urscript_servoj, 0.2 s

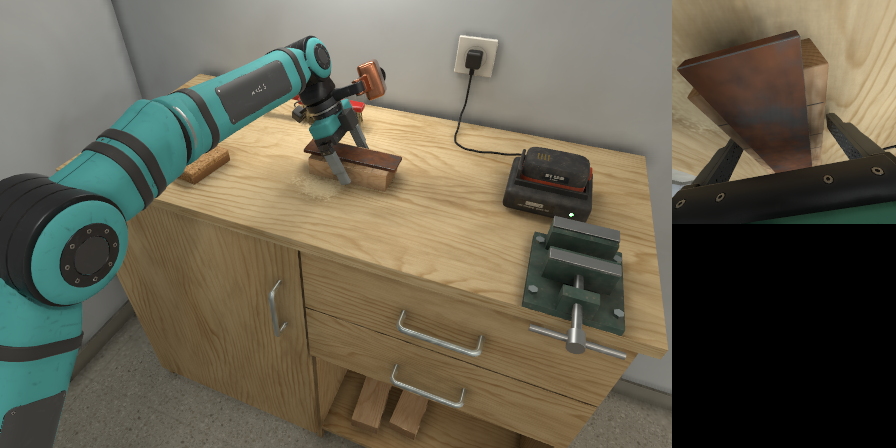R joints -42 34 62 -28 83 91, 820 550 23, 33 -33 -88, 71 71 0, 105. Camera 493 -188 573, 27 70 -67, 93 -37 -1
servoj([-0.7390, 0.5988, 1.0885, -0.4919, 1.4421, 1.5866])
rq_move(13)

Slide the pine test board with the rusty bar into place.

servoj([-0.7392, 0.5983, 1.0890, -0.4918, 1.4436, 1.5860])
rq_move(91)
